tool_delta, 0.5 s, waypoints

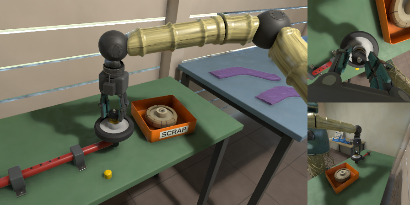R -94 466 642, 0 100 0, 98 1 -22, 48. Camera 628, 5 54 84, 100 -9 0

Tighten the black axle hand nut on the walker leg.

R500501500500500382500
